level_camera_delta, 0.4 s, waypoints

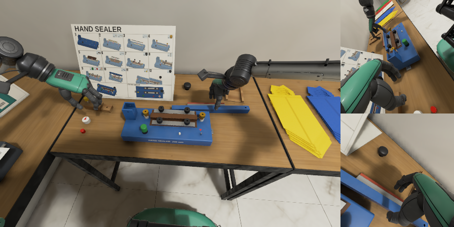R 180 444 409, -1 99 -14, 2 14 99, 55, tips 15 12 124, 24 82 125, 7 82 125, -10 40 66, -22 40 59. L -292 375 329, 0 100 0, -100 0 -9, 39, tips 15 -20 124, 24 -74 125, 7 -74 125, -10 -40 66, -22 -39 60. Base. Head 4 43. Camera 494, -1 79 62, 100 1 0

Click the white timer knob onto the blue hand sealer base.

R500500500500500500501t500500500i500500500m500500500r500500500l500500500 L438557517500501500501t500500500i500500500m500500500r500500500l501500499
